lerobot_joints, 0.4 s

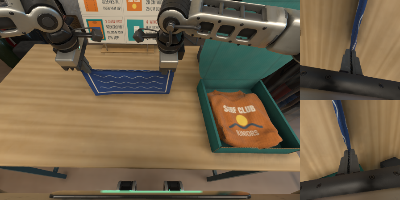R joints 85 24 -87 100 -108 89 -13, 469 -51 964, 24 -1 -97, 97 -2 24, 2. L joints 98 53 -103 109 80 -74 -33, 474 224 965, 25 0 -97, -97 2 -25, 2. Torso joints 428. Base. Head 0 55. Camera 112 0 1290, 57 0 -82, 0 -100 0
{"right_j1.pos": 84.7, "right_j2.pos": 23.8, "right_j3.pos": -86.5, "right_j4.pos": 99.9, "right_j5.pos": -108.2, "right_j6.pos": 89.0, "right_j7.pos": -13.0, "right_grip.pos": 2, "left_j1.pos": 98.2, "left_j2.pos": 53.0, "left_j3.pos": -103.0, "left_j4.pos": 109.1, "left_j5.pos": 80.5, "left_j6.pos": -74.2, "left_j7.pos": -33.1, "left_grip.pos": 2, "t1.pos": 428.0, "forward.pos": 0.0, "left.pos": 0.0, "turn_left.pos": 0.0, "pan.pos": 0.1, "tilt.pos": 55.1}

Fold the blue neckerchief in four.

{"right_j1.pos": 82.5, "right_j2.pos": 25.6, "right_j3.pos": -88.1, "right_j4.pos": 108.2, "right_j5.pos": -110.6, "right_j6.pos": 89.3, "right_j7.pos": -6.3, "right_grip.pos": 0, "left_j1.pos": 96.4, "left_j2.pos": 57.3, "left_j3.pos": -104.1, "left_j4.pos": 117.7, "left_j5.pos": 76.2, "left_j6.pos": -73.6, "left_j7.pos": -28.0, "left_grip.pos": 0, "t1.pos": 428.0, "forward.pos": 0.0, "left.pos": 0.0, "turn_left.pos": 0.0, "pan.pos": 0.1, "tilt.pos": 55.1}
